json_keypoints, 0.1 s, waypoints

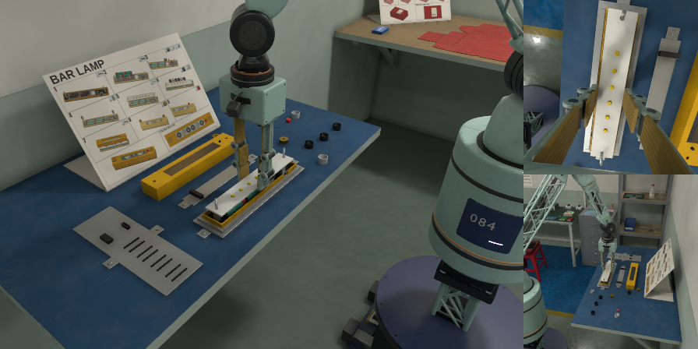R 427 -491 840, 1 0 -100, 0 -100 0, 47. Base. Camera 1061 3 1408, -66 -49 -58, -60 80 0
{"arm": {"points": [426.5, -490.4, 960.1, 427.4, -457.1, 840.1, 427.3, -524.0, 840.2]}, "base": [0.0, 0.0, 0.000]}

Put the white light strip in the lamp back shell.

{"arm": {"points": [427.1, -490.9, 957.6, 427.8, -462.4, 837.7, 426.9, -518.7, 837.5]}, "base": [0.1, 0.2, 0.000]}
